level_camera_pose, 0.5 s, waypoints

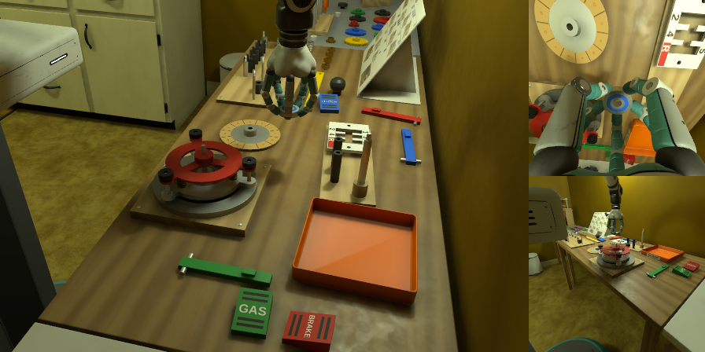R 66 471 964, 0 100 0, 52 0 -86, 40, tips 0 -27 147, 27 -8 146, 17 23 146, -17 23 146, -26 -8 146. Camera 613, 1 56 83, 100 -2 0
R517618491500600500552500414040t500500500i500500500m500500500r500500500l500500500

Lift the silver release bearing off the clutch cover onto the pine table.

R518644493500600500548500413026t500511495i485503493m490487493r509488493l514505493
